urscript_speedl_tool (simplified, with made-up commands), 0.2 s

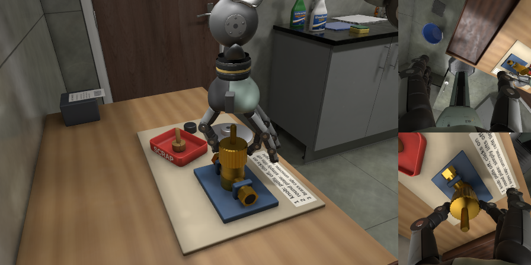R 53 309 480, 1 100 0, 98 -1 -21, 48, tips 0 -34 144, 23 84 143, 0 32 147, -23 79 145. L 237 36 95, 0 100 0, -69 0 73, 126, tips 0 76 145, 23 -74 147, 0 -74 147, -23 -74 147. Camera 428, -2 50 87, 100 5 0

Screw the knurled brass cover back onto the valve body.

right: speedl(in_tool([0.002, 0.002, 0.000, 0.00, 0.01, 2.08]), a=5)
right: rq_move(188)
right: set_thumb([0.000, 0.000, 0.000])
right: set_index([0.000, -0.015, 0.009])
right: set_middle([0.000, 0.000, 0.000])
right: set_ring([0.000, -0.008, 0.005])
left: speedl(in_tool([0.000, 0.000, 0.000, 0.00, 0.00, 0.00]), a=5)
left: rq_move(0)
left: set_thumb([0.000, 0.000, 0.000])
left: set_index([0.000, 0.000, 0.000])
left: set_middle([0.000, 0.000, 0.000])
left: set_ring([0.000, 0.000, 0.000])
